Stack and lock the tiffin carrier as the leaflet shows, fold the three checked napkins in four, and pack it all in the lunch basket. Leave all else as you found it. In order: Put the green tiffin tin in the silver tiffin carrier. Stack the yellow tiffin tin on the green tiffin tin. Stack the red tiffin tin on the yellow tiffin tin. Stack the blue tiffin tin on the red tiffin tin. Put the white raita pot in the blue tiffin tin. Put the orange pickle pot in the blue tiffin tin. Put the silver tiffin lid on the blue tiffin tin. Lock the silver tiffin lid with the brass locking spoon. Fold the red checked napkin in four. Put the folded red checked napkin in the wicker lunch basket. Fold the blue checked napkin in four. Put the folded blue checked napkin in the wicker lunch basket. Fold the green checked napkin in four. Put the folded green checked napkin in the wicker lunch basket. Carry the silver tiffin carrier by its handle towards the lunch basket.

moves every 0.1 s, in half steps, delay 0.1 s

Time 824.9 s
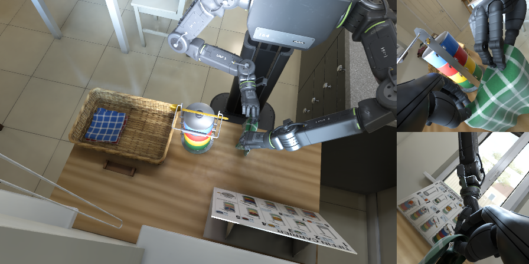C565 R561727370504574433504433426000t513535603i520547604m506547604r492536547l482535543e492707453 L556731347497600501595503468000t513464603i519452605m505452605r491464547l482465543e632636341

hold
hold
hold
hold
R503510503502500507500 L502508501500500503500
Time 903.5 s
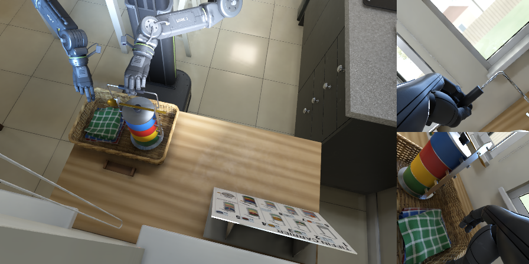C565 R403724396484597485536491407056t512505604i520573605m505574605r492534555l482533550e355666482 L455679368488584447518554582000t514462603i519458604m505464601r492464547l481465543e529660451

hold
L499494507
L500494506
L500494506
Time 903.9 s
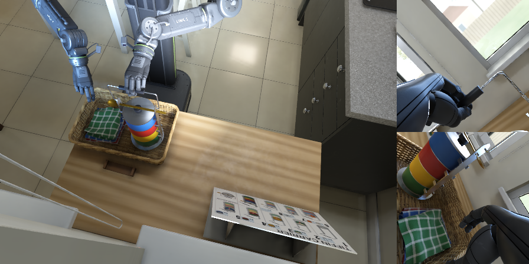C565 R403724396484597485536491407056t512505604i520573605m505574605r492534555l482533550e355666482 L455680368488584447518554582000t514462603i519458604m505464601r492464547l481465543e529661451

L500494506
hold
Lm499507496
hold
L498492506
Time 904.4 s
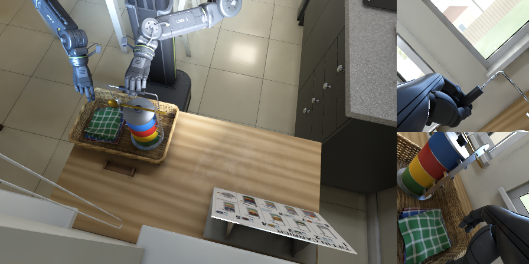C565 R403724396484597485536491407056t512505604i520573605m505574605r492534555l482533550e355666482 L455680368488584447518554582000t514462603i519457604m505464602r492464547l481465543e529661451

Lm499507495e501496493
Lm499508495
hold
Lt505471482i495518490m499506496
L497490500503500500500t504478489i496514493m500502499
L497490495506500500500t503484493i497511495m500500501
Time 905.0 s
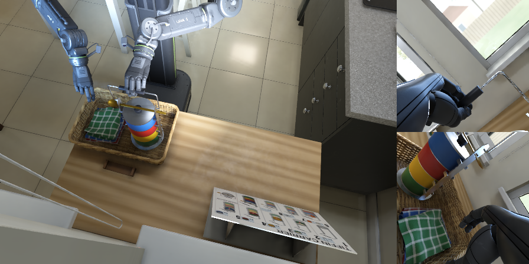C565 R403724396484597485536491407056t512505604i520573605m505574605r492534555l482533550e356666482 L455680368488584447518554582000t514462603i520458604m505464602r492464547l481465543e529660451

L493490489510500498500t502487495i497508497
L494492485510500498500t502489496i497507497m499500500
L493494484510500498500t502491497m500499500
L493496481511500496500t502492497i499506497m500498500
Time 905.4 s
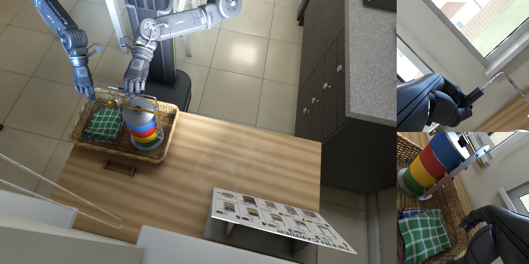C565 R403724396484597484536491407056t512505604i520573605m505574605r492534555l482533550e356666482 L454680365489587451519550585000t514464604i519457604m504463603r492464547l481465543e527659447

L492504478513500498500t502492497i499505498m501497501
L492506475514500496500t502493497
L492508472514500496500t501494498
L491510474515500497500i499505498
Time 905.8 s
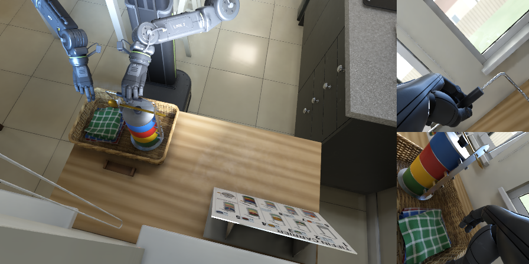C565 R403724396484597484536491407056t512505604i520573605m505574605r492534555l482533550e356666482 L453681361490590457519544588000t514464603i520456605m505462603r492464547l481465543e525659443

L491514474515500497500t501495499m500499501
L492516475517500496500
L494520474517500496500t501496499e479488466
L495522475517500496500e480488468
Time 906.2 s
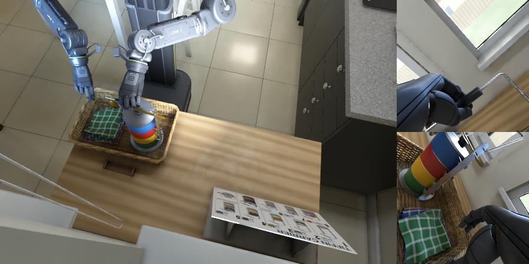C565 R403724396484597484536491407056t512505604i520573605m505574605r492534555l482533550e356666482 L452684357492594465520535591000t514463604i520456605m505462603r492464547l481465543e522657438

L495528475517500496500e478488471
L495528478517500496500t499496498m500499500
L496528481517500496500t499494498i499504499
L496530483517500496500
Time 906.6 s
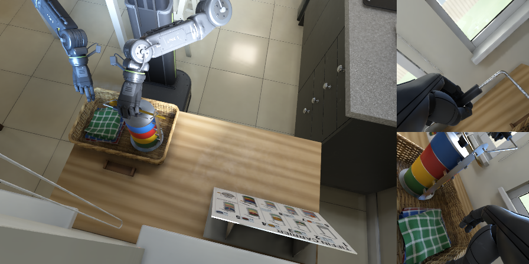C565 R403724396484597484536491407056t512505604i520573605m505574605r492534555l482533550e356666482 L451689352494597475521525594000t514463603i520456605m505462603r492464547l481465543e518655432

L498530487515500497500
L498530490515500497500
L500530494515500497500
L501530496514500496500
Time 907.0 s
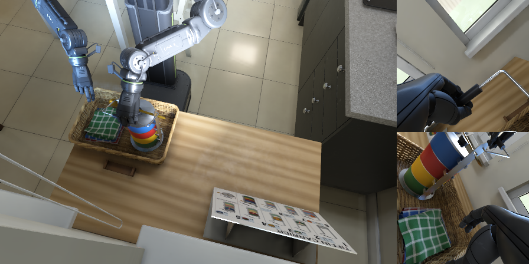C565 R402724396484597484536491407056t512505604i520573605m505574605r492534555l482533550e356666482 L450694349497599485522515596000t514461603i520455605m505461603r491464547l481465543e514654429

L501528498513500498500
L502528501513500498500
L500526503511498499500
L500524503510498498500
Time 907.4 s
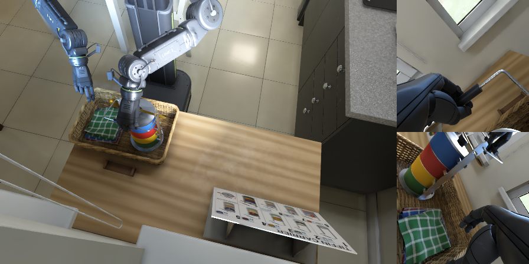C565 R402724396484597484536491407056t512505604i520573605m505574605r492534555l482533550e356666482 L450699348499600494522506597000t514461603i520455606m505461603r491464547l481465543e510653427

L502522504508500499500
L500518506507500498500
L502512507i498506498
hold
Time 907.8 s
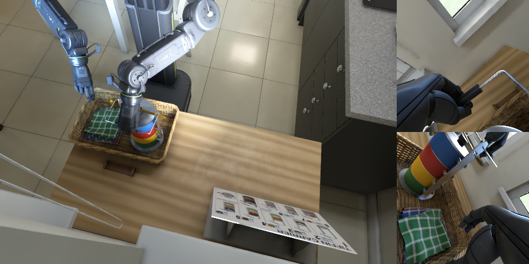C565 R402724396484597484536491407056t512505604i520573605m505574605r492534555l482533550e356666482 L450703348500600500522500598000t514461603i520455606m505461603r491464547l481465543e508653426

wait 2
Lt500497498i499505498
Lt500499499i500502499
Lt500501500i500499500
Lt500501500i500498500m500498500
